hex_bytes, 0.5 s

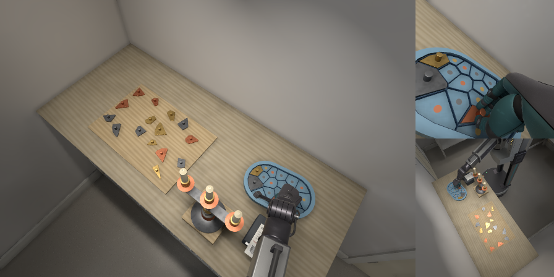R 284 935 257, 0 100 0, 65 0 76, 6, tips 15 36 123, 24 58 122, 7 57 123, -8 30 73, -17 31 65. Base. Camera 971, 1 87 49, 100 -1 0

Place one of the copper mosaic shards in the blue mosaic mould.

7FF7FF81B800800800D547F878480E80484C80C80288280E7FD8028137F87FD801800800800
